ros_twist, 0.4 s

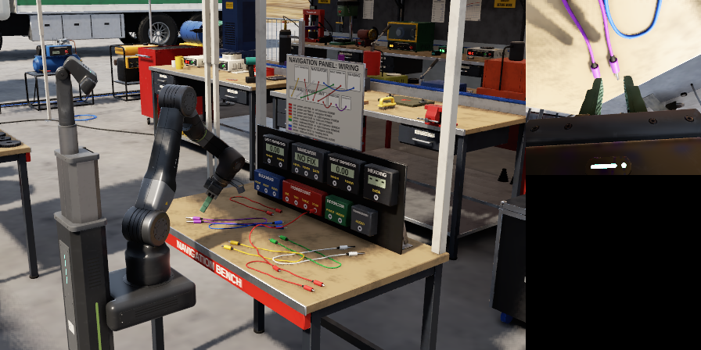R 420 232 66, -36 35 -86, -69 -72 0, 28. Base. Camera -794 -1802 878, 57 77 -28, 81 -59 0

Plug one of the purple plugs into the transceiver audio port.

twist: {linear: {x: -0.004, y: 0.003, z: -0.018}, angular: {x: -0.01, y: 0.01, z: 0.06}}
gripper: {position: 0.028}
cmd_vel: {linear: {x: 0.000, y: 0.000}, angular: {z: 0.000}}
